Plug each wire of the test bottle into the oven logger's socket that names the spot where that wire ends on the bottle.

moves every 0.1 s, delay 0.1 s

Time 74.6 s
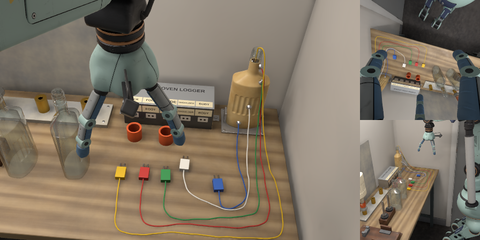C545 R481601349499600500405499532142t500418647i571541647m429541647e456525266

hold
B505500500
B515500500
B524500500
B523500499
B513500499
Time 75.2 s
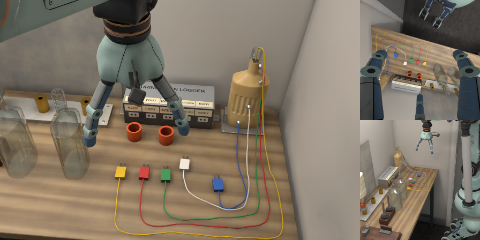C545 R484601356499600500405499532142t500418647i571541647m429541647e458525272

hold
hold
hold
hold
hold
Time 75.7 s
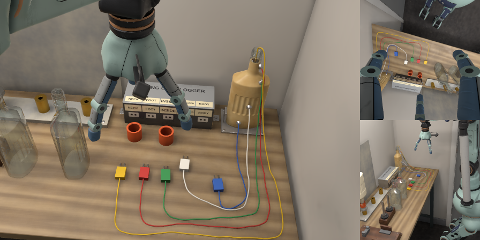C545 R484601357499600500405499532142t500418647i571541647m429541647e459525275

hold
hold
hold
hold
R498503506t500512500i490494500m510494500
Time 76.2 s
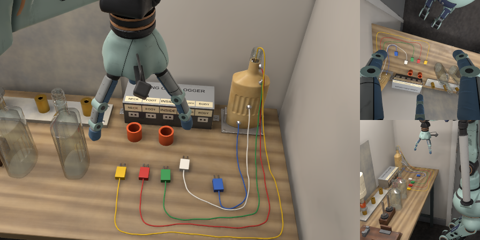C545 R484601357499600500405499532142t500418647i571541647m429541647e459525275

R496506514500501500500
R494514525500505500500t500511499i491495499m509495499
R493522533501509501500t500507499i491495499m509495499
R492527534502513501500t500506500i490495500m510495500
R492530533502517501500t500505500i490494500m510494500
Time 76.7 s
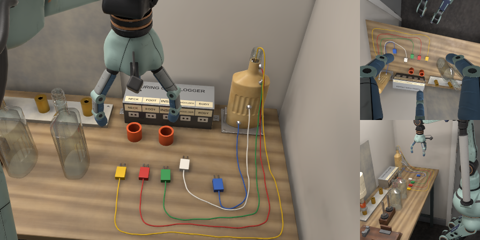C545 R482609369499600501409499541116t500433646i557533646m443533646e461526284

R492530529502518501500t500506500i489494500m511494500
R493529526503518501500t500507500i490494500m510494500
R494528524503518501500t500508500i490494500m510494500
R494527523502518502500t500508500i490494500m510494500
R494526523502517502500t500509500i490494500m510494500
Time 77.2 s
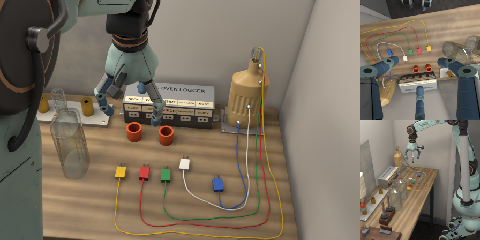C545 R478625385498600505428495570085t500444647i541524647m459524647e464531300

R494526523503517501500t500509500i490494500m510494500
R495526522503518501500t500510500i496497500m504497500
R495526521502518501500t500512500i496498500m504498500
R494526522502517501500t500508500i499500500m501500500
R494527523502517501500t500510498i484491495m516491495
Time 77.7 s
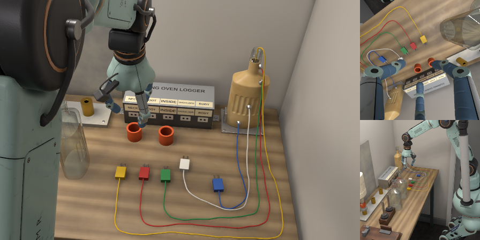C545 R476641399498600509459491591059t500461647i531518647m469518647e466539316

R494528523502518501500t500504500i499499500m501499500
R494528524502518501500t500512498i487492496m513492496
R493530525502517501500t500500501i507504502m493504502
R493533527503517501500
R493535529503517501500i508505502m492505502
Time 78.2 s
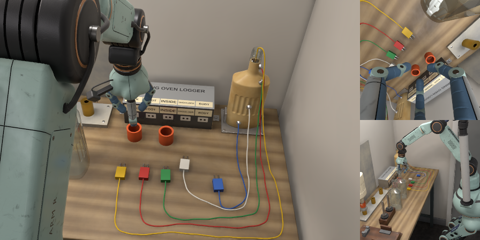C545 R473658413500599512492488599047t500467646i527515646m473515646e465550331

R492536529502515501500
R493534526501509501500
R495527520
R498519512
R499512506
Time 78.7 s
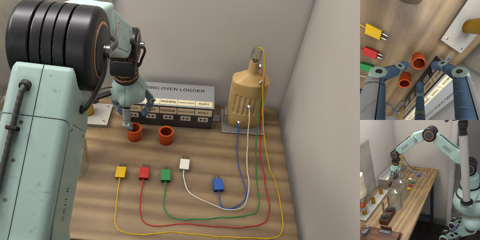C545 R470673424501599513506487599053t500466647i530517646m470517646e465562342

R499506503
R499503501
R500501500
hold
hold
R501504499
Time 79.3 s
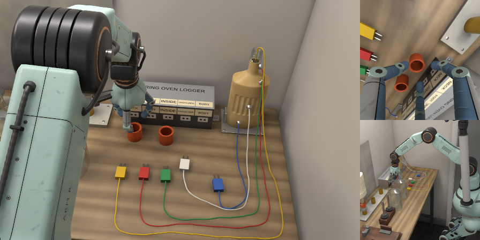C545 R470676426501599514506486599053t500466647i530517646m470517646e465565344

R502510498
R502517499
R502521499
R501518499
R500512500
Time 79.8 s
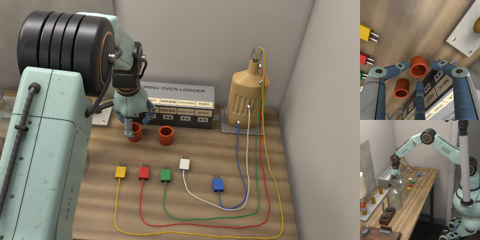C545 R471683425501599513506487599053t500466647i530517646m470517646e465568346

R500506500
R500503500
hold
R500500500t500511500i490494500m510494500
Rt500503499i496498499m504498499
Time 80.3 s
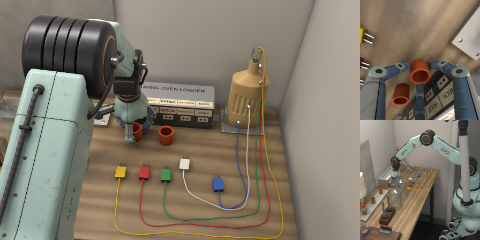C545 R471686425501599514506486599053t500466647i530517646m470517646e465570348

Rt500503500i497498500m503498500
Rt500505500i496498500m504498500
Rt500504501i497498501m503498501
Rt500502500i496498500m504498500
Rt500502498i497498498m503498498
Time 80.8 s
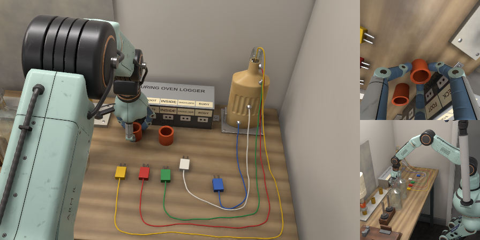C545 R471686425501599514506486599039t500473647i524514647m476514647e465570347

Rt500506497i493495496m507495496
Rt500510496i489493495m511493495
Rt500509497
Ri490494496m510495496
hold
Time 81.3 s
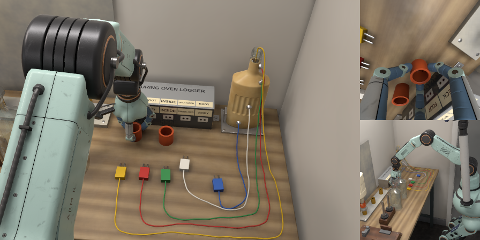C545 R471686425501599514506486599037t500473646i523513646m477513646e465570348

hold
R502497496
R504495490
R506496484
R508499480
R507502483
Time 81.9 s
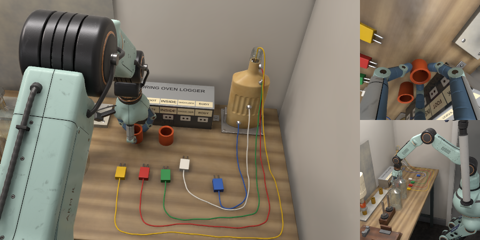C545 R472685421501599514506486599037t500473646i523513646m477513646e466567345

R504504489
R502504494
R501503498t500507498i492495497m507496497
Rt500502499i497498499m502498499
Rt500499500i501501500m499501500
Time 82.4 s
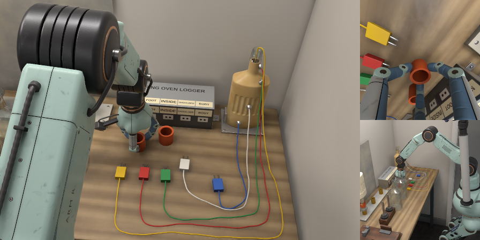C545 R474686415501599514506486599037t500473646i523513646m477513646e467564343

Rt500497500i503501500m498502500
Rt500495500i504502500m496502500
Rt500493500i506503500m494503500
hold
hold
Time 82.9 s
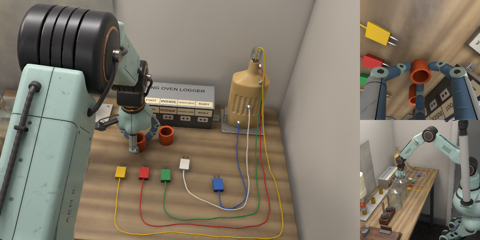C545 R474686415501599514506486599047t500468646i527516646m473516646e467564343

hold
hold
R500494500
R500487500
R501478498498500500500
